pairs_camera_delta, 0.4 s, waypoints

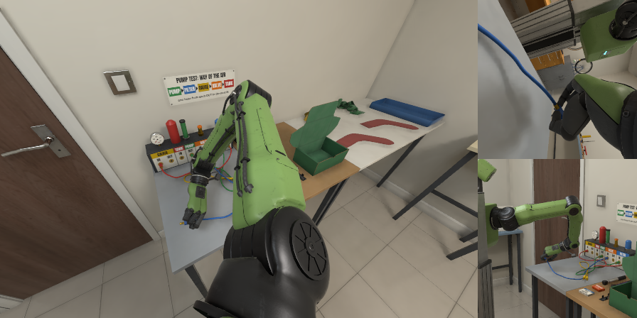R -173 224 548, -50 85 16, 41 39 -82, 3, tips 19 34 106, 18 58 107, 7 45 62, -10 43 55. Base. Head -69 40. Camera 572, 0 -76 -64

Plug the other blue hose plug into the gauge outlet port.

position x=+0 y=+0 z=+0 rotation rx=+0.0 ry=-0.1 rz=+0.0 grip=-3 thumb thumb_x=+1 thumb_y=+9 thumb_z=-4 index index_x=+2 index_y=-8 index_z=-4 middle middle_x=+0 middle_y=+0 middle_z=+0 ring ring_x=+0 ring_y=-1 ring_z=+0 | base forward=+0 left=+0 turn_left=+0.5
